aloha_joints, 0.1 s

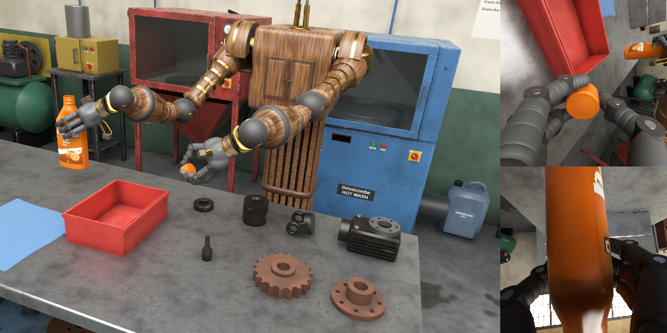R joints 39 21 74 -37 -92 -26, 650 -608 1088, 11 -83 -54, 99 12 1, 52, tips 0 -38 144, 23 32 147, 0 31 147, -23 30 147. L joints 64 -15 29 44 -82 80, 731 -120 1069, 1 -78 -62, -36 -58 73, 32, tips 0 24 144, 23 -3 145, 0 -26 147, -23 -13 147. Torso joints 834. Camera 1689 369 1542, -88 -28 -39, -33 94 8
[1.122, -0.261, 0.498, 0.767, -1.424, 1.392, 0.26, 0.000, 0.024, 0.144, 0.023, -0.003, 0.145, 0.000, -0.026, 0.147, -0.023, -0.013, 0.147, 0.672, 0.375, 1.295, -0.640, -1.604, -0.455, 0.41, 0.000, -0.038, 0.144, 0.023, 0.032, 0.147, 0.000, 0.031, 0.147, -0.023, 0.030, 0.147, 0.834]

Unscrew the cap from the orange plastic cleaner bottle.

[1.118, -0.260, 0.508, 0.766, -1.429, 1.396, 0.14, 0.000, -0.002, 0.132, 0.023, -0.011, 0.148, 0.000, -0.003, 0.138, -0.023, 0.010, 0.135, 0.715, 0.358, 1.107, -0.698, -1.573, -0.313, 0.29, 0.000, -0.012, 0.138, 0.023, 0.017, 0.143, 0.000, 0.016, 0.143, -0.023, 0.016, 0.143, 0.834]
